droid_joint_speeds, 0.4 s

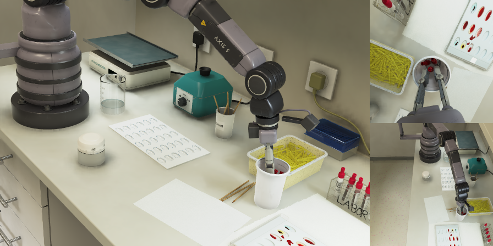R joints -15 76 48 6 46 -29, 616 182 76, 15 12 -98, 64 -76 1, 12. Camera 1130 -524 597, -67 60 -45, 64 77 7

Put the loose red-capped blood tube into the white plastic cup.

[0.00, 0.00, 0.00, 0.00, 0.00, 0.00, 0.76]
